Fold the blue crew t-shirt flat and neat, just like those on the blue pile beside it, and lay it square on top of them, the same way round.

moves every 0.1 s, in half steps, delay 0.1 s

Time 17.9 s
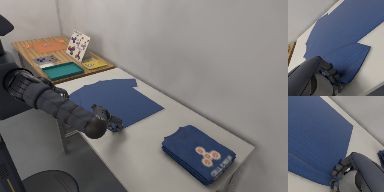C531 R461712494500600501575499566008t515536623i521558624m504561624r487559622l473562609e456631404 L353712568501600501424501435008t515463623i520441624m504440624r487441622l472438609e256644562

R499508499t501512497i500496499m500499500r500498500 Lt501487496i500504498m500502499r500502500l500502500
Rt501513496i500495498m500497499r500498500 L500506500t501488496i500505498m500503499
Rt502514495i499492498m500496499l500499500 Lt502483493i500509497m500505499l500501500
Rt502516493i499490497m500495499 Lt503479489i500512496m500505498
Rt503524488i499486495m500493498r500499500l500499500 Lt503478488i500513495m500506498r500501500l500501500
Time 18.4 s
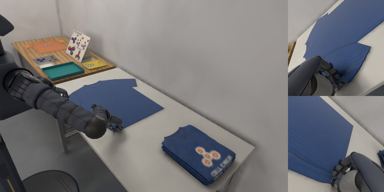C531 R461712494500600501575499566001t516542622i521557625m504560624r488556622l472558609e456631404 L353712567501600500424501435000t516456622i521441624m504442624r487443622l472441609e256644562

Rt503525487i499485494m500493497r500499500l500498500 Lt503477488i499514495
Rt504526486i499484493m501493497r500498500 L500506500l500501500
Rm501493497 Li499515495m500506498r500501500l500501500
Lt503477488l500501500
Lr500501500l500501500
Lt503476487i499516494r500501500l500501500
Lr500501500
Rl500499500
Li500516494
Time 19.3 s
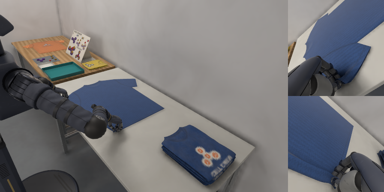C531 R461712494500600501575499566000t515543622i519557625m504558624r488554622l472556609e456631404 L353712567501600500424501435000t516455622i520441624m503444624r487445622l472443609e256644562

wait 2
R499500496 L497498500m501506497
R498494494497500500500 L496492498
R496490496497500500500i501483493 L499488499499498501500m501506498r500501500l500501500
R495486494 L496484496
R487488488499502501500t504526486m500493497 L488486489500500503500
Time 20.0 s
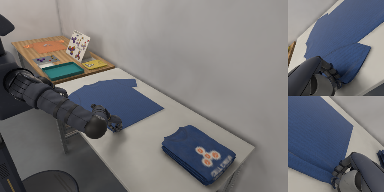C531 R460711493500600500575500566000t515543622i519557625m504558624r488554622l472555609e456631404 L352711567500600500425500434000t516455622i521441625m504444624r487445622l472443609e255643562

R480494483497502503500 L478494482498500504500t503475487
R476498479496500504500 L476498479496500504500i499517494
R476500479496500504500 L476496479496500504500
R476500479496500504500 L476496479m500507497r500501500l500501500
R476498479 L476498479497500503500i500518493
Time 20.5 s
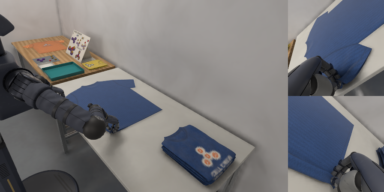C531 R455709489498600497576504565000t516543622i521557625m504558624r488554622l472555609e455629401 L347709563497600497425496434000t516455622i520441625m504444624r487446622l472444609e252640562

R473498479498500504500 L474498477496500504500
R474498477497500505500 L474496477497500505500t503474486m501507497
R476498479496500504500 L476496479497500505500
R476500479497500503500 L476498479
R476500479497500503500 L476498479497500503500
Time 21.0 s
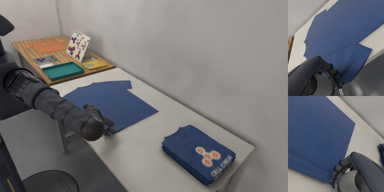C531 R448709483494600494576508565000t516543622i521557625m504558624r488554622l472555609e454628397 L340708557493600495425492434000t516455622i521441625m504444624r487447622l472445609e248636561

R476498479496500504500 L477496480496500504500t503474486
R481496485497500505500 L480496483496500504500
R486496491497500505500 L487494488497500503500
R489496491 L489494491497500503500
R491496492497500503500 L491494492496500504500
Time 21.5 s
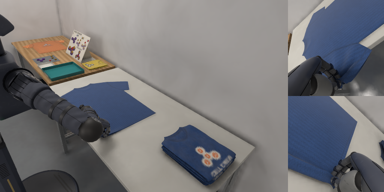C531 R442708478490599491575513564000t516543622i521557625m504558624r488554622l472555609e454627395 L335707552491599492425488435000t516455622i521441625m504444624r487447622l472445609e245632560

R495498494 L493496495
R499498499
hold
R500500500
hold
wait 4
